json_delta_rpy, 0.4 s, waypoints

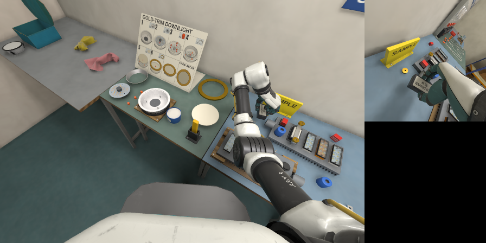R 544 -355 99, 0 0 -100, -26 -96 0, 33, tips 15 23 124, 24 71 125, 6 71 125, -11 43 56, -22 42 50. Base. Camera 72 1 662, 56 4 -83, 7 -100 0

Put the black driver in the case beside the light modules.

{"arm": {"position": {"x": -1.6, "y": 0.3, "z": 39.0}, "rotation": {"roll": 0.0, "pitch": 0.1, "yaw": 0.0}, "grip": 0.19, "thumb": {"thumb_x": 1.3, "thumb_y": 17.3, "thumb_z": -4.4}, "index": {"index_x": -1.0, "index_y": -9.5, "index_z": -2.0}, "middle": {"middle_x": -0.6, "middle_y": -8.1, "middle_z": -2.9}, "ring": {"ring_x": -0.2, "ring_y": 0.3, "ring_z": -0.1}, "little": {"little_x": 0.7, "little_y": -0.9, "little_z": 0.4}}, "base": {"forward": -0.1, "left": 0.1, "turn_left": 0.0}}
